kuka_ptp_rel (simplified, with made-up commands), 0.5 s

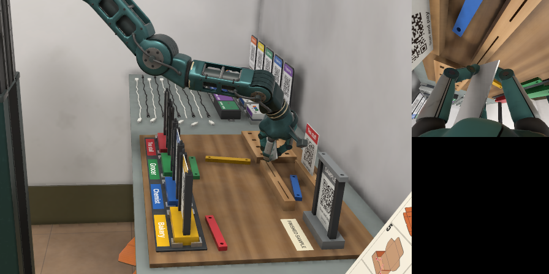R joints 19 37 49 32 -55 159, 608 -81 75, -2 35 -94, -100 3 4, 0, tips 0 -10 152, 5 3 151, -6 3 152. Torso joints 768. Base. Camera 202 -1348 633, 16 92 -36, 99 -16 5

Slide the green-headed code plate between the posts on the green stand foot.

PTP_REL {A1 -0.06, A2 0.32, A3 -1.95, A4 0.59, A5 1.41, A6 -1.02}
GRIP(7.7)
